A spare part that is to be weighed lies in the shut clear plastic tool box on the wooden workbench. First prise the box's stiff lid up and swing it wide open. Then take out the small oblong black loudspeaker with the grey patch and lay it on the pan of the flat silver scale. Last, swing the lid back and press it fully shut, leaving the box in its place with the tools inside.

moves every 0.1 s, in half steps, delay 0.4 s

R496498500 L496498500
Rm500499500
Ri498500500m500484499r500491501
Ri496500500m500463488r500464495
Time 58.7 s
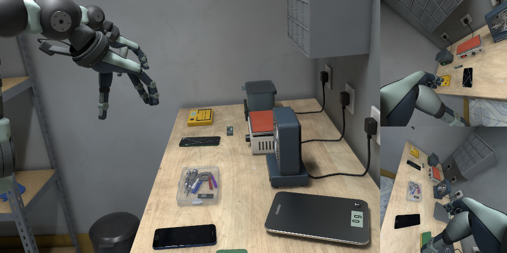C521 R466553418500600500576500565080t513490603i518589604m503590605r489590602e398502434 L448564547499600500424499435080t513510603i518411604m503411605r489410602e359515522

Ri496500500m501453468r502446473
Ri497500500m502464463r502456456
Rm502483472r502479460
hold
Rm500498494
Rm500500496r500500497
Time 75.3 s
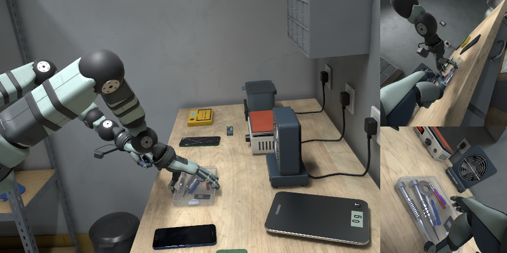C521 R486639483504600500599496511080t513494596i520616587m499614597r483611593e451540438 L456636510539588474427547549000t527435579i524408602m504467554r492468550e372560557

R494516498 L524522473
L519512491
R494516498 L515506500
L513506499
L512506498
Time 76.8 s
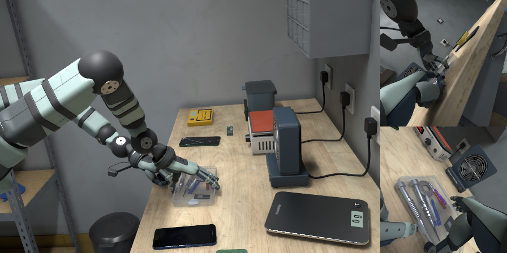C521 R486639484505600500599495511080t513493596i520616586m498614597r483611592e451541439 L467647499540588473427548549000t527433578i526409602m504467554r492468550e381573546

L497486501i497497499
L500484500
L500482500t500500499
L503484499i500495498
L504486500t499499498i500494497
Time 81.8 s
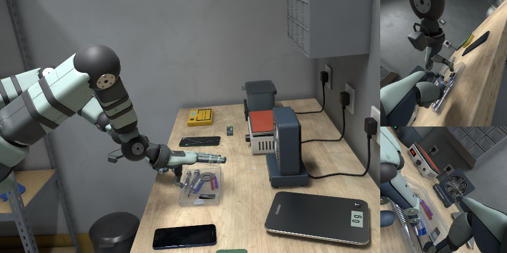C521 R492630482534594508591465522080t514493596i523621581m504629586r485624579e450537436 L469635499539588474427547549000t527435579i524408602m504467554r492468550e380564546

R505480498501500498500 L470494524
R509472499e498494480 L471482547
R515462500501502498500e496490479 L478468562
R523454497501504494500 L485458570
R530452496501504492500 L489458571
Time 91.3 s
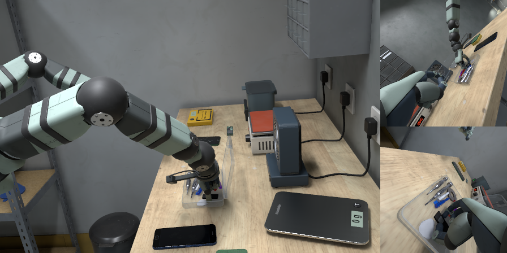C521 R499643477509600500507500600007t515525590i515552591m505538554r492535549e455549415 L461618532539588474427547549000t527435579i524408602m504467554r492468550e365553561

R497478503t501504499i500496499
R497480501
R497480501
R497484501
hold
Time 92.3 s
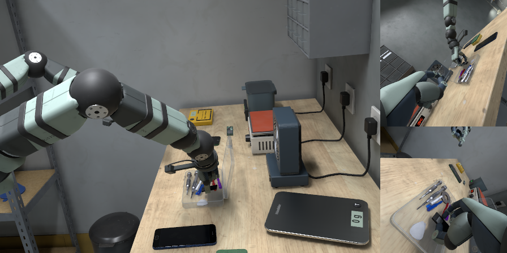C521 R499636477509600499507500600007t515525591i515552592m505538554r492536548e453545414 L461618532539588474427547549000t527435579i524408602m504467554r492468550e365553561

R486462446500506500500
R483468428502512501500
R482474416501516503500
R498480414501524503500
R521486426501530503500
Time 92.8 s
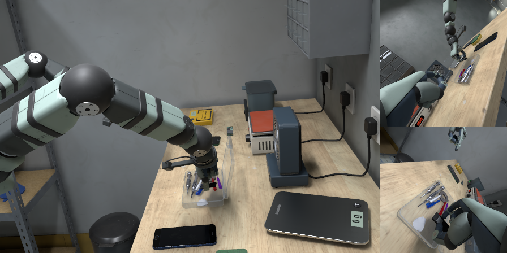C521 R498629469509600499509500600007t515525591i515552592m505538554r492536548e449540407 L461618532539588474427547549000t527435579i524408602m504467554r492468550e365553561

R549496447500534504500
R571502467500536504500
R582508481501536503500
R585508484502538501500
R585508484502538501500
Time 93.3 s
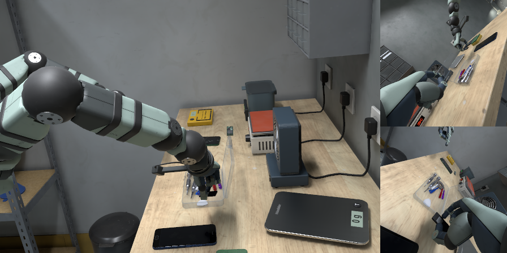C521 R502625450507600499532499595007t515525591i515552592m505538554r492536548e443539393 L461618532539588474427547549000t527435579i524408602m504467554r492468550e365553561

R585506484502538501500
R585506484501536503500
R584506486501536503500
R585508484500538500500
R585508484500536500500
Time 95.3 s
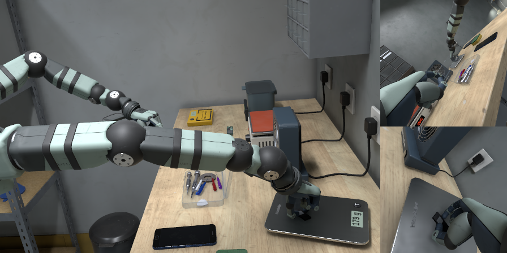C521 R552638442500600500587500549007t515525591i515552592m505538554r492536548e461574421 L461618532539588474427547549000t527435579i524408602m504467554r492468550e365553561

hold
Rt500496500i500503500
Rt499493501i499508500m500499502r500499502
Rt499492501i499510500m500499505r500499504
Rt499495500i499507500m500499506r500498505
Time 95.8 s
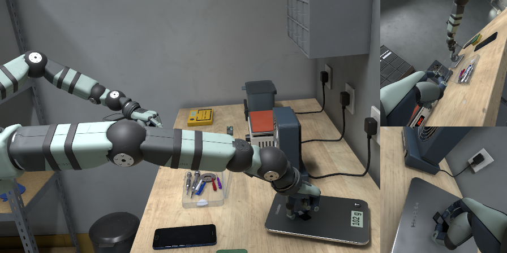C521 R552639442500600500587500549010t515523591i515553592m505538554r492536548e461574421 L461618532539588474427547549000t527435579i524408602m504467554r492468550e365553561

Rm500500505r500499505
Rm500500504
Rr500500502
R494494499
R496490500
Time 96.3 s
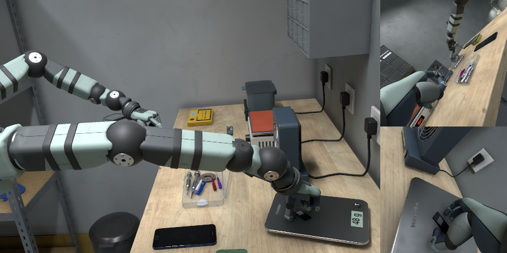C521 R552638442500600500587500549022t514515591i514563592m505536560r492534553e461573421 L461618532539588474427547549000t527435579i524408602m504467554r492468550e365553561

R493488501
R493486501
R494476499
R493464501
R483450508
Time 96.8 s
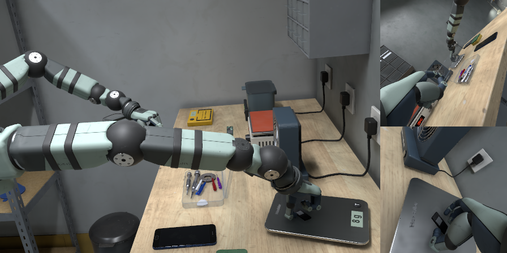C521 R552637442500600500587500549022t514515591i514563592m505536562r492534555e461573421 L461618532539588474427547549000t527435579i524408602m504467554r492468550e365553561

R476440516
R468430523
R465430526
R473452517
hold
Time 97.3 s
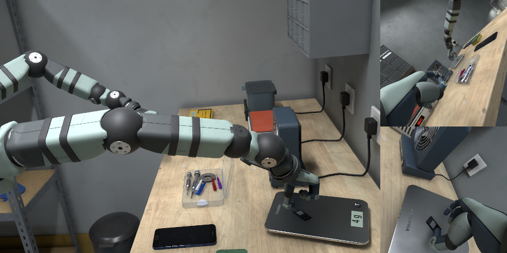C521 R550628443501600500587499549022t514515591i514563592m505537562r492534555e459562419 L461618532539588474427547549000t527435579i524408602m504467554r492468550e364553562

hold
hold
R496496500
Rt500499503i500503505m500500504r500500501
Rt500493510i500511511m499502518r500498511
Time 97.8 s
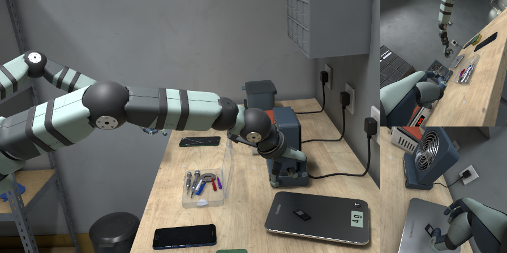C521 R546618446501600499587500549022t514515591i514563592m505537562r492534555e457552417 L461618532539588474427547549000t527435579i524408602m504467554r492468550e365553561

R496498500t500483513i502520513m498520536r499508533
Rt500477509i503521507m498546538r497539545
Ri504513501m499545524r498554535
Rt499491500i503506499m500532508r499548515
Rt499496499m500517500r500522501
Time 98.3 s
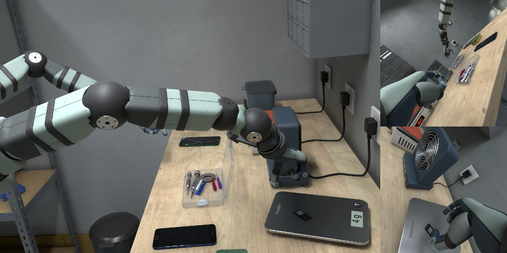C521 R546618446501600500587500549036t514508600i514575603m504539581r492532568e456552417 L461618532539588474427547549000t527435579i524408602m504467554r492468550e365553561

Rr500510498
hold
R490494502500502500500t500502501i500498501m500498500r500500499
R466476514500508500500t500506501i500495501m500494500r500495500
R436456527500516500500t500509501i500491501m500490500r500491500e472442473
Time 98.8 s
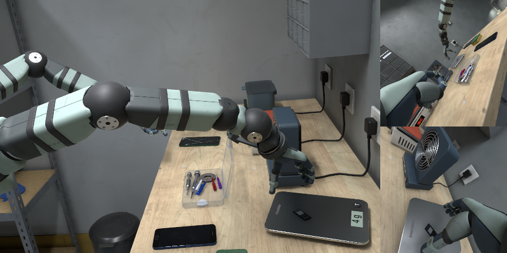C521 R546618446501600500587500549080t513490603i518590604m503588606r489586603e457552417 L461618532539588474427547549000t527435579i524408602m504467554r492468550e365553561

R420444533500518500500t500511501i500490501m500489500r500490500e463434469
R419444533500518500500t500509500i500490500m500489500r500489500
R420446533500520500500i500490500m500489500r500489500
R425450538499520502500t500503499i500489500m500489500r500489500
R438458549499520502500t499503498i500496500m500495500r500495500
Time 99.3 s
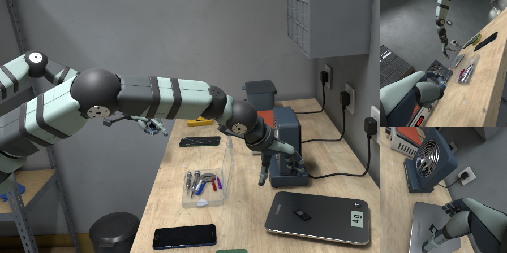C521 R536611450501600500591499541070t513497604i518581605m503580605r489580602e451541411 L461618532539588474427547549000t527435579i524408602m504467554r492468550e364553562

R451468564500518500500t499506500i500496500m500496500r500496500
R470484574500516500500t500509500i500496500
R488498580500514500500t500506500i500494499m500496499
R498506580499512502500t500499500i500499500m500499500
R500506576500512500500t500500499i500499500 L498498499
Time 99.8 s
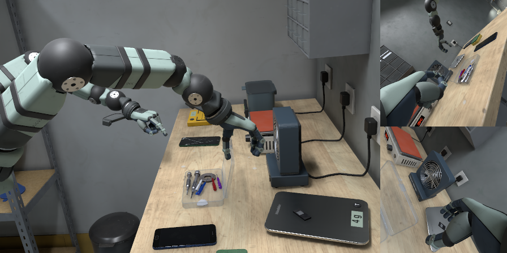C521 R519600462501600500597499524049t512506605i518569606m503567605r489568602e443528413 L461618532539588474427547549000t527435579i524408602m504467554r492468550e365553561

R499502548t500504499i500499500m500499500
R497500518t501515498i500493499m500496499
Rt500502500i500501500m500501500
Rm500502500
hold
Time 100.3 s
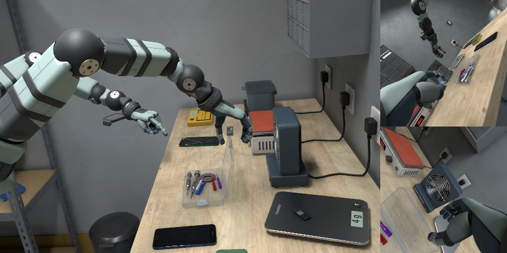C521 R518601480500600499599500514041t513511604i518565605m503565605r489566602e445529432 L461618532539588474427547549000t527435579i524408602m504467554r492468550e365553561

hold
R493516501
R487532501
R485542500
R485540500
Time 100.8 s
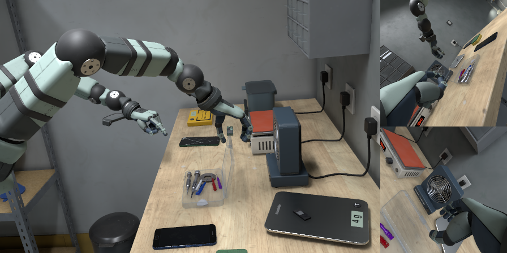C521 R518601480501600500599499514039t513514604i518565605m503566605r489566602e445529432 L461618532539588474427547549000t527435579i524408602m504467554r492468550e365553561

R478534499501500498500
R471524501500498496500
R461510501501496492500
R454500502503496488500
R450498500503494482500
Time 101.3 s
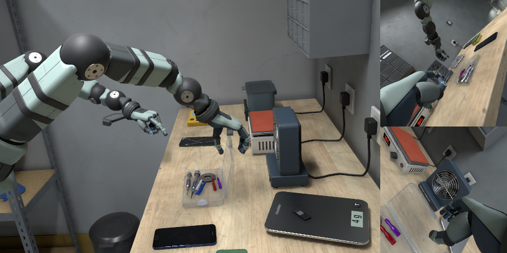C521 R515611480501600500599499514039t512514604i518566605m503566605r489566602e447531431 L461618532539588474427547549000t527435579i524408602m504467554r492468550e365553561

R452502501504492476500e494494484
R452508501504490469500e498498490
R451512503506488466500
R452516501507488464500
R452520501509488465500
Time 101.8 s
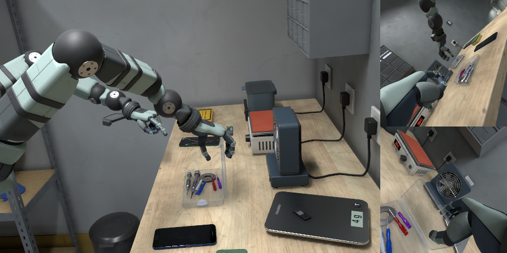C521 R504613481515599503597485518039t512514604i518566605m503566605r489566602e444528426 L461618532539588474427547549000t527435579i524408602m504467554r492468550e365553561

R459524500509488465500
R464524498510488467500
R472522499510492472500
R475522502507492479500e535562530
R474526511505490483500e561614478
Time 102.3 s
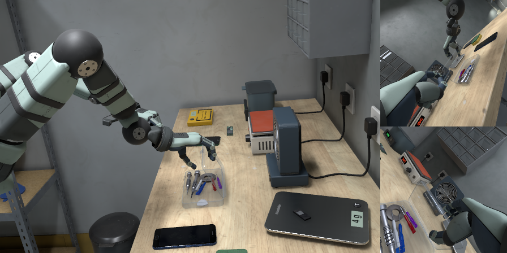C521 R494617481543589512585455526039t512514604i518566605m503566605r489566602e445530430 L461618532539588474427547549000t527435579i524408602m504467554r492468550e365553561

R477522503507492483500e571656421
R484518491507494483500e552666394
R487516486505498483500e519620415
R481516490504498485500
R474514500503498488500
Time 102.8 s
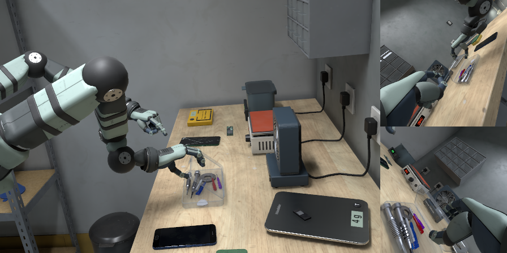C521 R488623483558578523573438529039t513514604i518566605m503566605r489566602e457552429 L461618533539588474427547549000t527435579i524408602m504467554r492468550e365553561

R472512505
R472506503501500498500
R473502502
R474502500
R486500503497500507500
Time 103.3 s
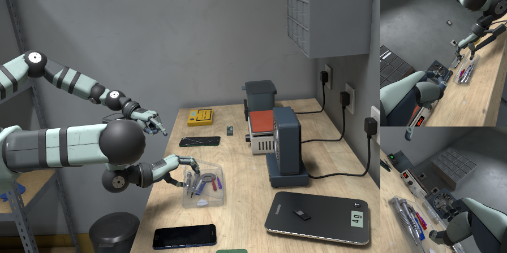C521 R484627481565571527565430528039t513514604i518566605m503566605r489566602e460572415 L461618532539588474427547549000t527435579i524408602m504467554r492468550e365553561

R502496510491500520500
R513494514489500530500
R515494515487500536500e498428521
R516496513485500535500e493408525
R518494514486500533500e489422511
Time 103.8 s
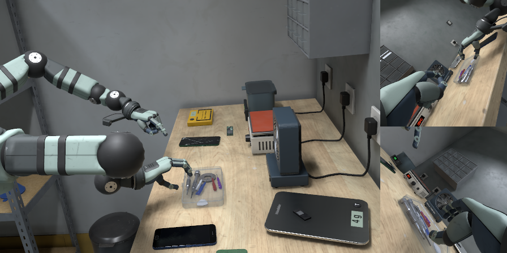C521 R480628482561575525569434530039t513514604i518566605m503566605r489566602e459574411 L461618532539588474427547549000t527435579i524408602m504467554r492468550e365553561

R516496513485500535500
R517496512487500536500
R517498512487500536500
R519498512488500534500
R516500513487500531500
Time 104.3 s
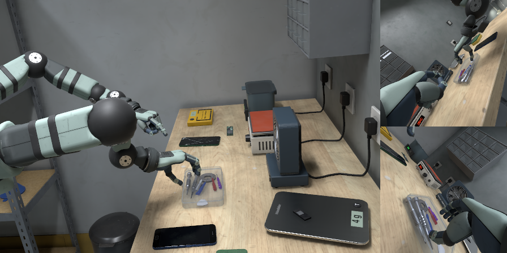C521 R485628485535593514585463536039t513514604i518566605m503566605r489566602e458557413 L461618532539588474427547549000t527435579i524408602m504467554r492468550e365553561

R512504512487500529500
R508508508491500520500
R503510503496500509500
R498512499
R496514498
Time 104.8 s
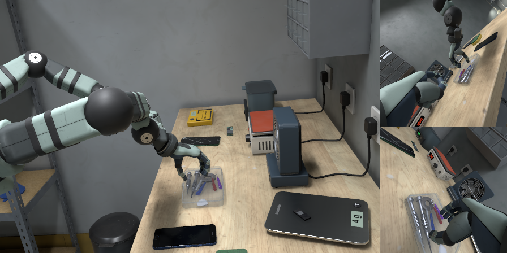C521 R489629488506600502592494539039t513514604i518566605m503566605r489566602e457554417 L461618532539588474427547549000t527435579i524408602m504467554r492468550e365553561

R496514498
R498514499
R498516499
Rt501500501
hold
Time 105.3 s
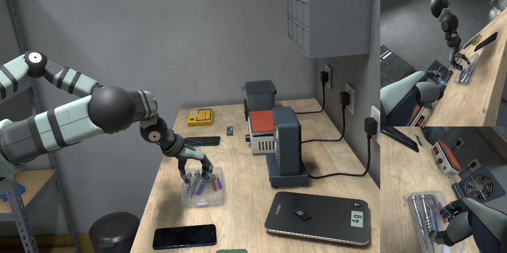C521 R489632489502600500592498539040t512513604i518566605m503566605r489566602e458555418 L461618532539588474427547549000t527435579i524408602m504467554r492468550e365553561

Rt502500501
hold
R495504496t503501501
R495484496
R492462499
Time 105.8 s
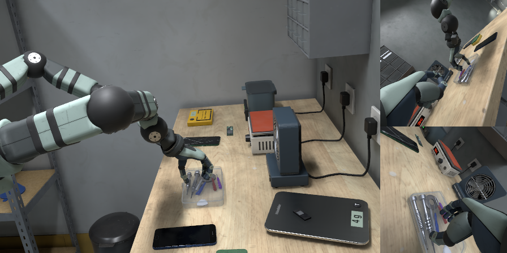C521 R490632489501600501592498539040t511513604i518566605m503566605r489566602e458555419 L461618532539588474427547549000t527435579i524408602m504467554r492468550e365553561

R485440500
R471428501t499500499
R462424501e488468497
R459422504e484460502
R459424504500500500500e474444504
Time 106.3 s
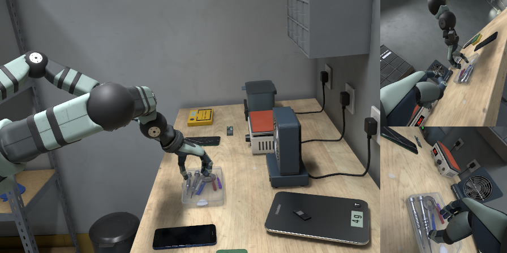C521 R489626489502600500592498539039t514514605i518566605m503566605r489566602e456551417 L461618532539588474427547549000t527435579i524408602m504467554r492468550e365553561

R471442503e475448507
R484472502
hold
R498500499
hold
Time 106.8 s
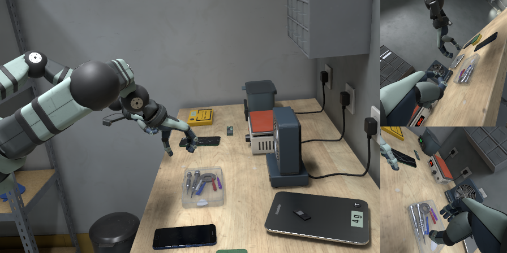C521 R480608489502600501592498539040t513514604i518566605m503566605r489566602e451539417 L461618532539588474427547549000t527435579i524408602m504467554r492468550e365553561

hold
hold
hold
hold
hold
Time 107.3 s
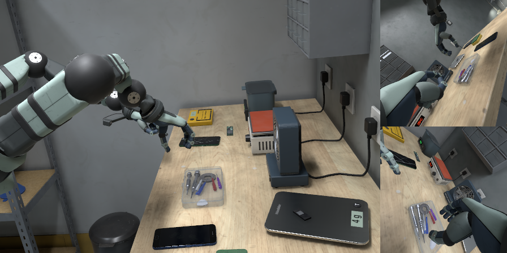C521 R479607489502600500592498539040t513514604i518566605m503566605r489566602e451538417 L461618532539588474427547549000t527435579i524408602m504467554r492468550e365553561

hold
hold
hold
hold
hold
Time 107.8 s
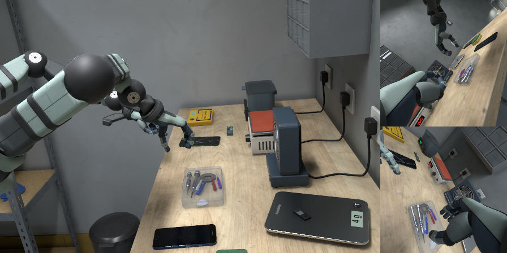C521 R479607489502600500592498539040t513513604i518566605m503566605r489566602e451538417 L461618532539588474427547549000t527435579i524408602m504467554r492468550e365553561

hold
hold
hold
hold
hold
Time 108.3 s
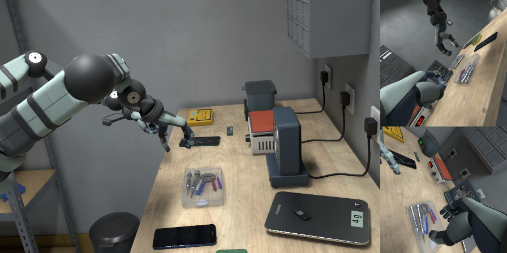C521 R479607489502600500592498539040t513514604i518566605m503566605r489566602e451538417 L461618532539588474427547549000t527435579i524408602m504467554r492468550e365553561

done
